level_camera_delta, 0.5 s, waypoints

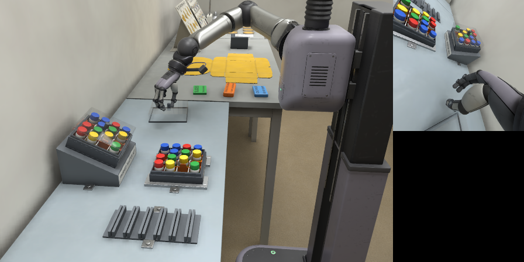R -98 446 1121, -1 100 -1, -78 -1 -63, 25, tips 13 21 104, 20 58 105, 6 59 105, -9 34 56. Base. Camera 533, 0 43 90, 100 0 0

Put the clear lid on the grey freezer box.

R496515617501500499500t500500500i500500500r500500500
